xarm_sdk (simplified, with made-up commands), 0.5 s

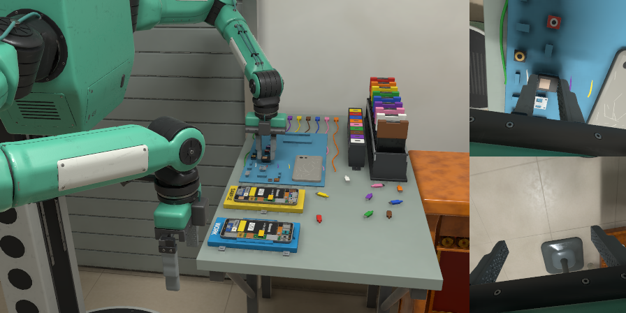R 395 -360 149, 0 0 -100, 0 100 0, 110. L 443 326 35, -1 0 -100, 100 0 -1, 27. Base. Camera 626 -1062 666, -18 89 -41, 98 18 -3
right.set_servo_cartesian([394.7, -359.5, 149.1, 180.0, -0.2, -180.0])
right.set_gripper_position(850)
left.set_servo_cartesian([442.9, 325.7, 35.1, -179.6, -0.3, 90.1])
left.set_gripper_position(207)
base.move(0.0, 0.0, 0.0)

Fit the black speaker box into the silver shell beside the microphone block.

right.set_servo_cartesian([394.7, -359.6, 149.1, 179.9, -0.2, -180.0])
left.set_servo_cartesian([436.8, 227.7, 62.9, -179.7, -0.2, 90.1])
left.set_gripper_position(191)
